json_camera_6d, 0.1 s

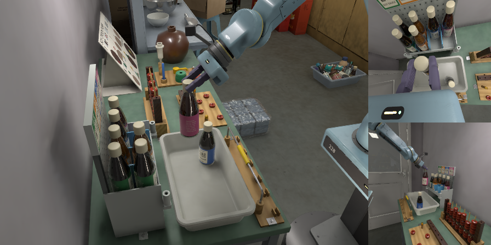R 8 -103 735, -76 61 20, -26 -58 78, 27. Base. Camera 726, -2 -79 -61
{"arm": {"position": [0.008, -0.103, 0.735], "rotation": [-0.593, -0.540, -0.598, -0.258, -0.576, 0.776], "gripper": 0.027}, "base": [0.000, 0.000, 0.000]}

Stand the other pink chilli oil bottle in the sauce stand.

{"arm": {"position": [-0.005, -0.115, 0.743], "rotation": [-0.608, -0.596, -0.524, -0.104, -0.595, 0.797], "gripper": 0.019}, "base": [0.000, 0.000, 0.000]}
